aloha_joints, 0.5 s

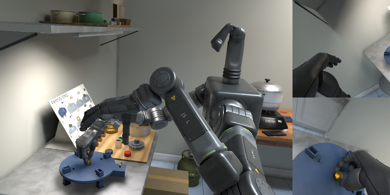R joints 54 3 -45 69 50 -71 -18, 552 60 935, 0 0 -100, 50 86 0, 2, tips 4 34 125, 28 58 125, 6 45 70, -10 41 62, -22 40 56. L joints 11 81 28 133 75 -83 38, 372 364 1222, 30 0 -95, -95 0 -30, 96, tips 15 12 123, 21 -106 124, 4 -106 125, -13 -107 122, -28 -104 102. Torso joints 359. Base. Camera 182 963 1510, 13 -95 -28, -99 -16 5
[0.194, 1.411, 0.497, 2.323, 1.301, -1.455, 0.670, 1.00, 0.015, 0.012, 0.123, 0.021, -0.106, 0.124, 0.004, -0.106, 0.125, -0.013, -0.107, 0.122, -0.028, -0.104, 0.102, 0.939, 0.056, -0.787, 1.201, 0.864, -1.245, -0.313, 0.02, 0.004, 0.034, 0.125, 0.028, 0.058, 0.125, 0.006, 0.045, 0.070, -0.010, 0.041, 0.062, -0.022, 0.040, 0.056, 0.359, 0.000, 0.000, 0.000]

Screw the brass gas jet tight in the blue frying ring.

[0.194, 1.411, 0.497, 2.323, 1.301, -1.455, 0.670, 1.00, 0.015, 0.012, 0.123, 0.021, -0.106, 0.124, 0.004, -0.106, 0.125, -0.013, -0.107, 0.122, -0.028, -0.104, 0.102, 0.939, 0.056, -0.787, 1.201, 0.864, -1.245, -0.313, 0.00, 0.020, 0.048, 0.119, 0.019, 0.045, 0.119, 0.006, 0.045, 0.070, -0.010, 0.041, 0.062, -0.022, 0.040, 0.056, 0.359, 0.000, 0.000, 0.000]
